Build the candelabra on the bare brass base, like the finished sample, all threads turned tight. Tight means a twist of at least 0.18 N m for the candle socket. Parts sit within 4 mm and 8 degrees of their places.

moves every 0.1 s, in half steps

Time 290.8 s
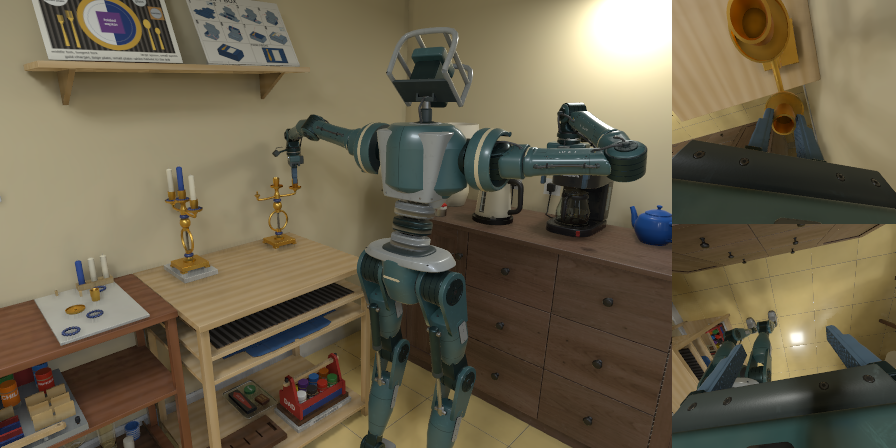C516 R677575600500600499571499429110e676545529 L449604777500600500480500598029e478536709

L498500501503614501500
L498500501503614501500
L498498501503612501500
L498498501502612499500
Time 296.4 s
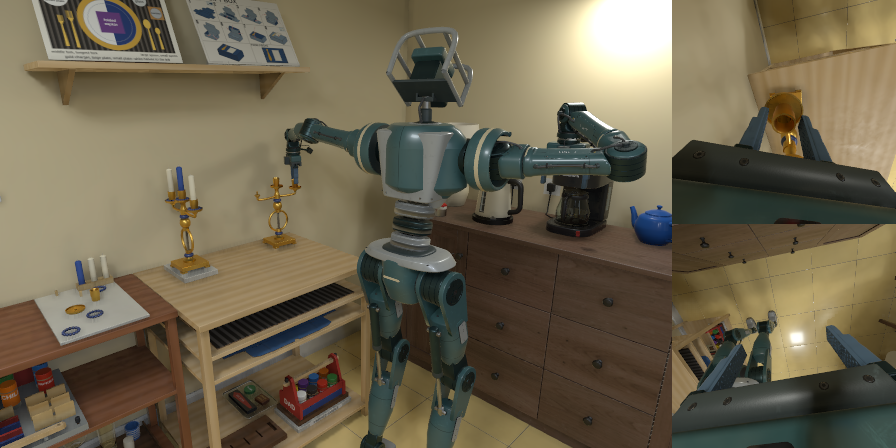C516 R677575600501600499571499429110e676545529 L449604777500600500531500405042e475539707

L500496500
L500478500
L501458497500498500500
L508438489
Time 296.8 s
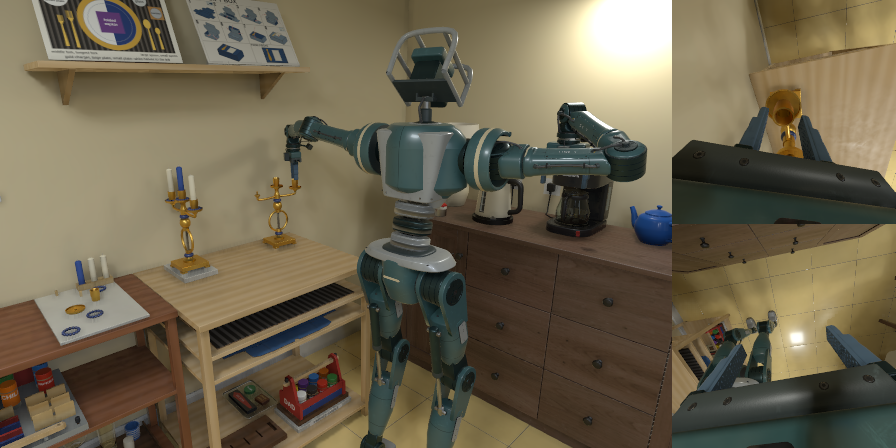C516 R677575600501600499571499429110e676545529 L449599777500600500531500405042e475537707

L518432479e484452465
L538446460
L554472440
L567490425
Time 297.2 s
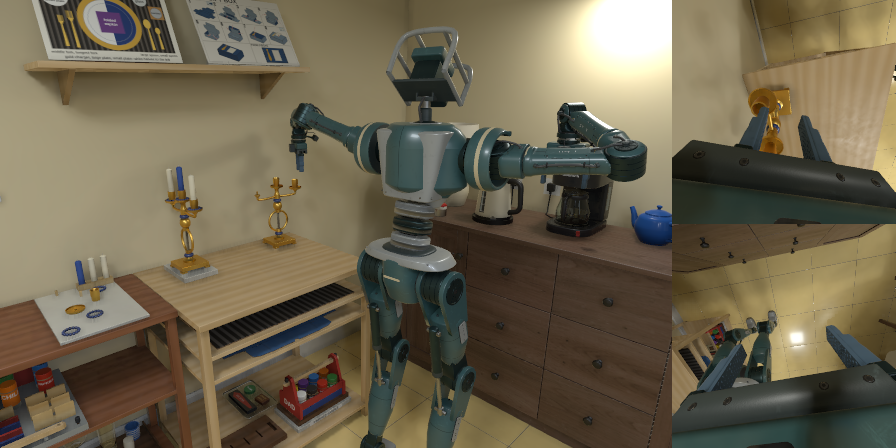C516 R677575600501600499571499429110e676544529 L457589769500600500531500405042e471524696

L574498416
L577502415
L577502415
L575500415
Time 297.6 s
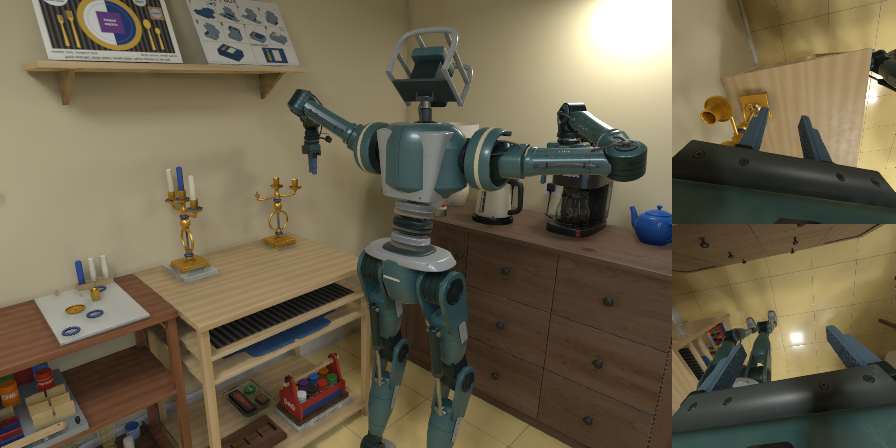C516 R677575600501600499571499429110e676544529 L474589749500600501531501405042e469512679

L576500417
L574500421
L569500425e501482450
L554500440e489504458
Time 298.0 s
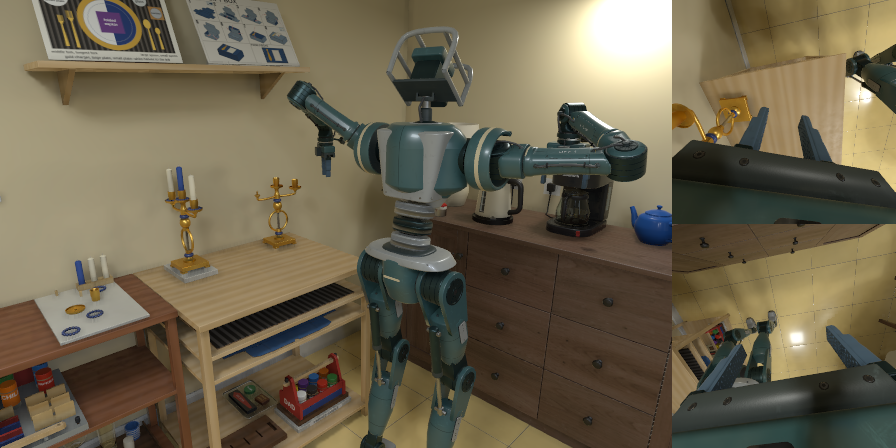C516 R677575600501600499571499429110e676544529 L488589734500600500532500405042e470505667

L538500460e482518471
L519500481e488516486
hold
hold
hold
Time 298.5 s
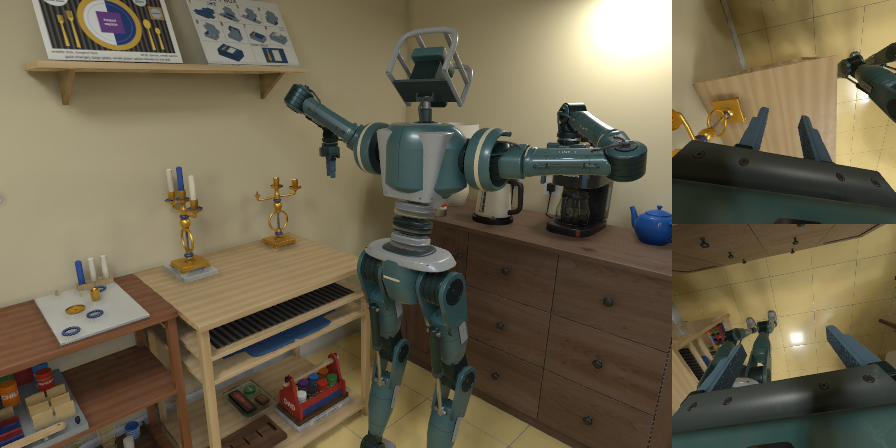C516 R677575600501600499571499429110e676545529 L493589729500600500532500405042e468507663

hold
B497501501
B492503504
B485504507
B479506509
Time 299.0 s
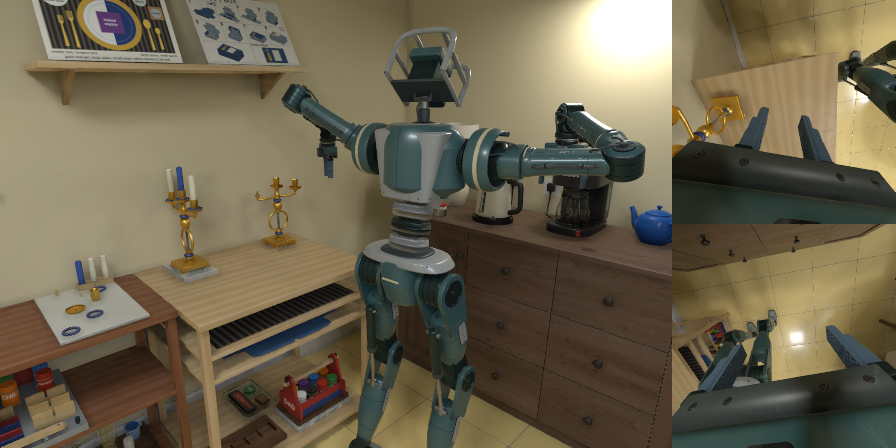C516 R674575600500600499571499430110e674545529 L489589727500600500532500405042e464507661

B472508512
B467510515
B461512518
B456513520
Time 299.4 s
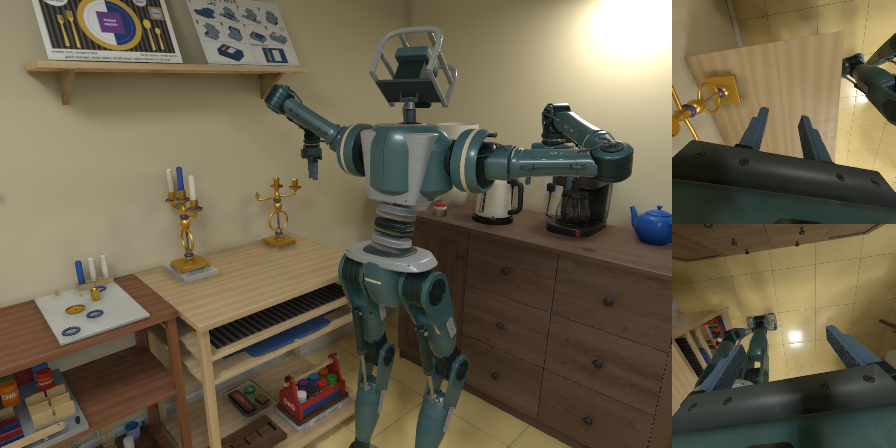C516 R662575597500600499574499433110e665545527 L471589716500600500536500407042e450507649

L499500498 B451514522
B446515524
B442517525
B439518527
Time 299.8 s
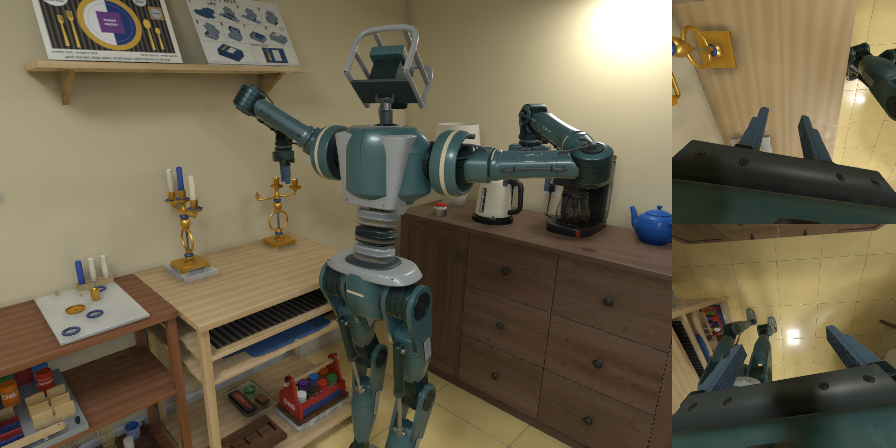C516 R645575593500600499578499438110e650545522 L448589701500600500542500409042e427507629

B436518529
B433518530
B431519531
B429520531
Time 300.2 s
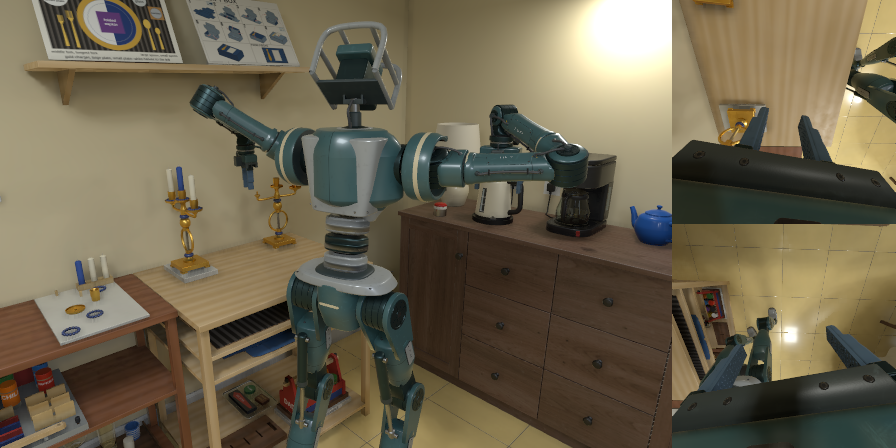C516 R621575585501600499583499445110e632545515 L415589675500600500550500413042e400507602

B428520532
B428520532
B429520532
B430520532
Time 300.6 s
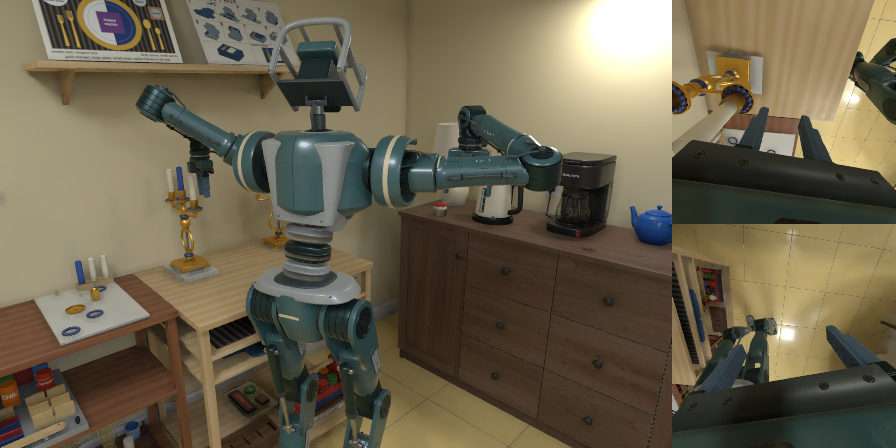C516 R595574574501600499588499453110e613545506 L382589645501600500558500418042e374507570

B431519531
B432519530
B435518529
B439517528
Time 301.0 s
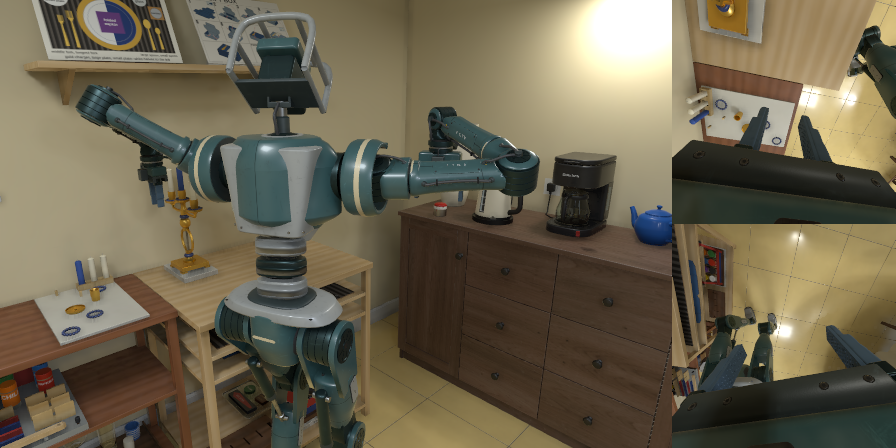C516 R572574562501600499592499461110e596545495 L353589612501600500565500424042e352507538

B442516526
B446516524
B451514522
B456513520
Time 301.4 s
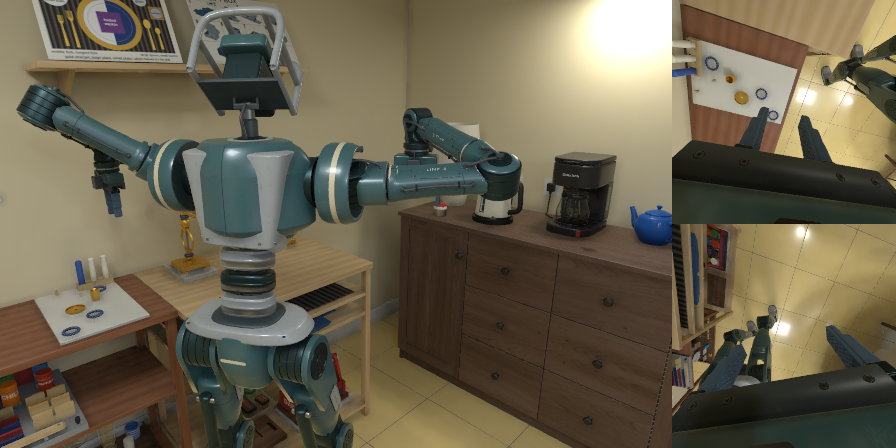C516 R552574548501600500595499469110e583545486 L329589580501600501571500430042e336507510

B461511517
B467510515
B473508512
B479507509
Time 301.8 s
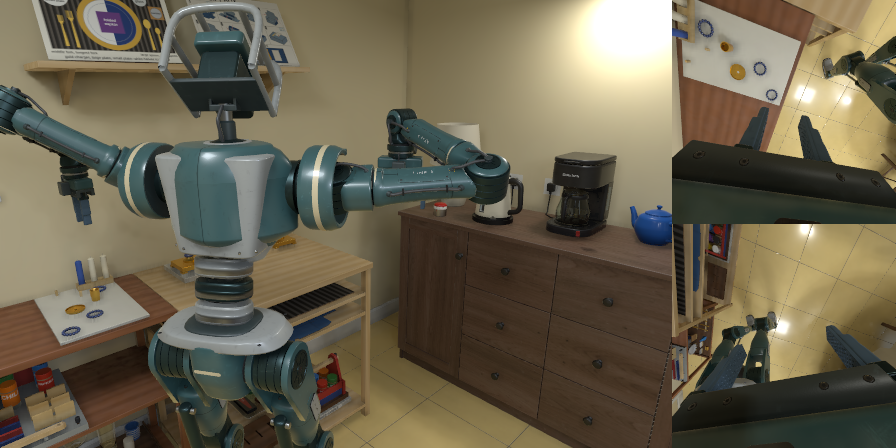C516 R541574540501600500596499473110e575545479 L317589562501600501574500433042e328507493

B485505507
B491503504
hold
hold
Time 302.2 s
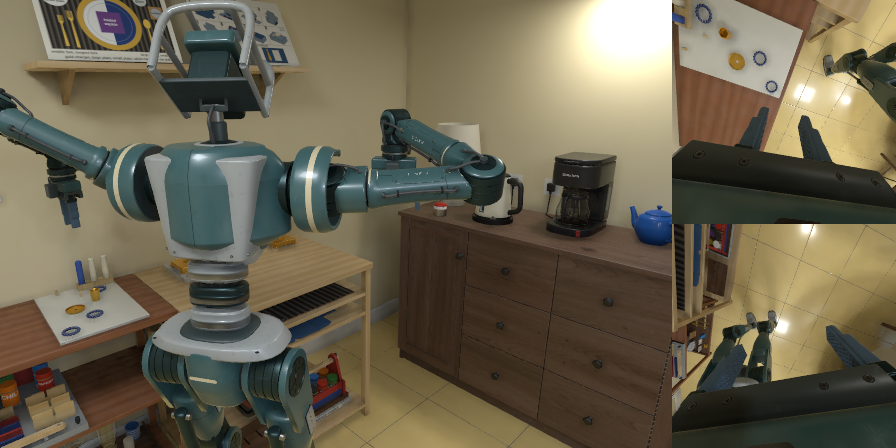C516 R538574538501600500597499475110e573545477 L314589557501600501575500434042e325507487

hold
hold
hold
hold
